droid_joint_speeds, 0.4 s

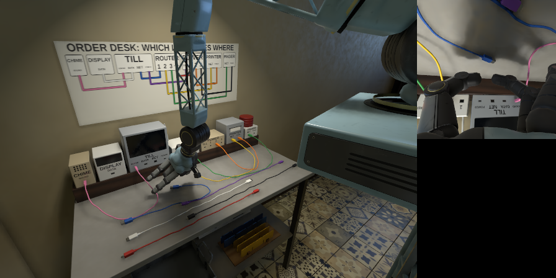R joints -20 62 -4 116 9 -27 -77, 699 149 872, 49 2 -87, 5 100 6, 19, tips 0 -22 158, 30 124 157, 0 20 160, -30 122 159. Torso joints 734. Base. Camera 67 530 1366, 68 -62 -40, -68 -73 -2

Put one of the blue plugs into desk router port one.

[0.22, 0.02, 0.11, 0.06, -0.49, -0.25, -0.17, 0.87, 0.000, 0.000, 0.000, 0.000, 0.000, 0.000, 0.000, 0.000, 0.000, 0.000, 0.004, -0.001, -0.001, 0.000, 0.000, 0.000]
